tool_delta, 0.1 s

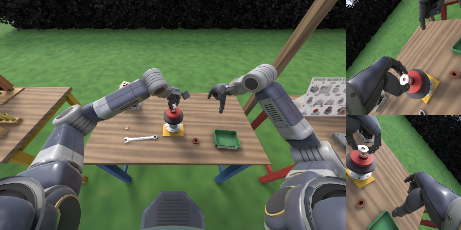R 209 407 413, 0 100 0, -34 0 94, 63, tips 15 -7 124, 15 100 125, 6 43 74, -10 40 66, -21 40 59. L 4 430 422, 0 100 0, -43 0 -90, 27, tips 14 -24 124, 24 -64 125, 6 -68 125, -10 -43 56, -22 -42 51. Base. Head 0 50. Camera 1473, 0 77 64, 100 0 0

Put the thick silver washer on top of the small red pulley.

R501501500500500500499t500500500i500500500m500500500r500500500l500500500 L499500501500500499485t502478494i498509497m500513495r500501500l501500500 B500500500
